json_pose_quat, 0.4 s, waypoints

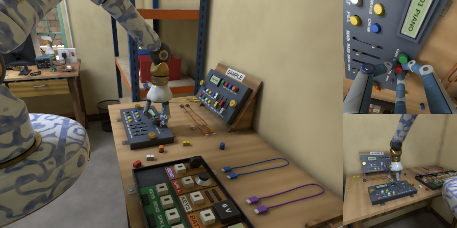R 471 243 40, -2 -2 -100, 98 -17 -2, 9, tips 0 -16 144, 9 6 145, -8 8 144. Base. Camera 269 -465 426, 30 85 -43, 95 -32 1
{"arm": {"position": [0.471, 0.243, 0.040], "rotation": [0.001, 0.766, 0.643, -0.015], "gripper": 0.009, "thumb": [0.000, -0.016, 0.144], "index": [0.009, 0.006, 0.145], "middle": [-0.008, 0.008, 0.144]}, "base": [0.000, 0.000, 0.000]}

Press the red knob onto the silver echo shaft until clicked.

{"arm": {"position": [0.471, 0.243, 0.039], "gripper": 0.014, "thumb": [0.000, -0.019, 0.144], "index": [0.011, 0.008, 0.145], "middle": [-0.009, 0.009, 0.144]}, "base": [0.000, 0.000, -0.001]}
